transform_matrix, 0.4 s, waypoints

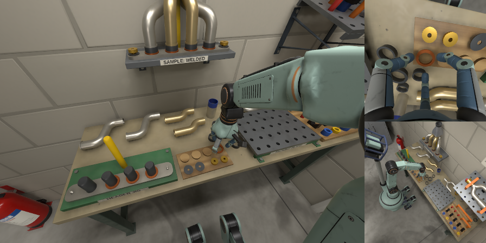R 387 -50 807, 1 0 -100, 34 94 1, 53, tips 0 -35 147, 30 18 147, -30 17 147. Base. Head -14 45. Camera 98 190 1281, 69 -18 -70, -25 -97 0
matrix: -0.941 0.337 0.009 0.387 0.337 0.941 0.002 -0.050 -0.007 0.005 -1.000 0.807; gripper: 0.053; thumb: 0.000 -0.035 0.147; index: 0.030 0.018 0.147; middle: -0.030 0.017 0.147
base: 0.000 0.000 0.000
head: -0.251 0.779

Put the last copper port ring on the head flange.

matrix: -0.941 0.337 0.010 0.387 0.337 0.941 0.002 -0.050 -0.008 0.005 -1.000 0.788; thumb: 0.000 -0.034 0.147
